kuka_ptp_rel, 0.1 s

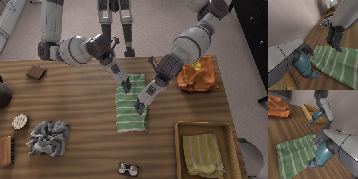R joints 71 19 -55 116 35 -90 31, 613 117 900, -4 -2 -100, 78 62 -5, 76, tips 21 10 154, 30 106 155, 5 107 154. L joints 73 57 -49 106 70 -58 1, 732 245 899, 2 -5 -100, -78 63 -5, 75, tips 21 -10 153, 30 -106 155, 6 -106 154. Torso joints 444. Base. Camera 989 235 1641, -41 -6 -91, -2 100 -6

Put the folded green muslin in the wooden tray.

R: PTP_REL {A1 -0.49, A2 0.03, A3 0.19, A4 -0.64, A5 -0.97, A6 0.57, A7 0.75}
R: GRIP(76.2)
L: PTP_REL {A1 -0.91, A2 0.16, A3 0.02, A4 0.79, A5 -1.57, A6 0.34, A7 2.58}
L: GRIP(75.8)
